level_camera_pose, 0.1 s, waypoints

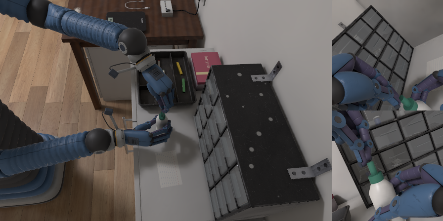R 26 745 418, 65 28 71, 76 -26 -59, 41, tips 15 18 145, 23 73 143, 6 73 143, -10 73 139. L 29 652 412, 22 95 -23, -65 32 69, 0, tips 12 -40 143, 17 -48 141, 6 -37 73, -9 -36 58. Camera 799, 5 85 53, 100 -6 0
R507686355565528571576474441041t500500500i500500500m500500500r500500500 L507663353522595477435532569000t500500500i500500500m500500500r500500500

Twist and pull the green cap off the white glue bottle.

R507687355564527571576475441025t499522499i498480494m500490496r500494499 L507662353522595477435532569000t506460489i505532480m501501497r500501501
